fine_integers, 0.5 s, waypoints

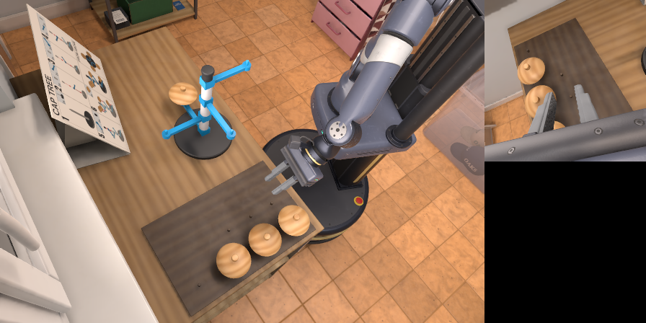R 437 300 194, 64 16 -75, 24 -97 0, 30. Base. Camera 707 644 1005, -21 -45 -87, -97 20 13
43716,30027,19358,-28434,-3469,-10738,3028,0,0,0

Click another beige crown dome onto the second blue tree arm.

44013,39653,14677,-28814,-3220,-10315,3028,-1,5,-5
